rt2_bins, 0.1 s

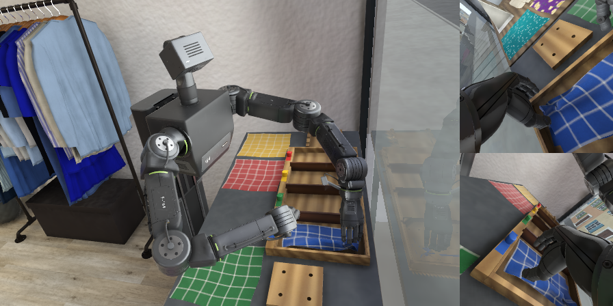R 403 -80 95, -5 21 -98, -25 94 22, 49, tips 13 8 105, 18 70 106, 3 70 106, -11 71 102, -24 73 92. L 579 -28 94, -5 22 -97, -25 94 22, 51, tips 12 -8 105, 18 -71 105, 3 -71 105, -11 -71 102, -23 -73 92. Base. Camera 734 -795 844, -50 71 -49, 86 49 -15

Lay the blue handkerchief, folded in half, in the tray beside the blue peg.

0 127 128 131 125 127 128 84 128 128 128 128 129 128 128 129 128 128 129 128 128 129 127 127 128 131 124 127 128 84 128 128 128 128 127 128 128 127 128 128 127 128 128 127 128 128 128 128
